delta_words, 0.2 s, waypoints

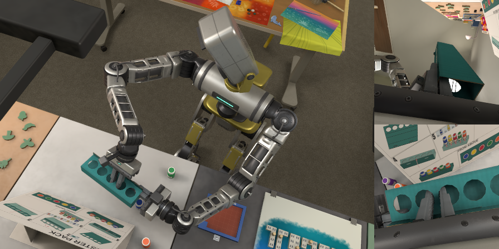R -161 1014 348, -28 85 -44, -82 2 57, 13. L -101 1028 343, -82 0 57, -56 -16 -81, 1. Base. Camera 1240, 7 86 50, 100 -8 0

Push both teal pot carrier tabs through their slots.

R left 5 up 3 near 8 tipaway 0 close 6 L right 0 tipnear 10 tipleft 7 close 1 B500500500
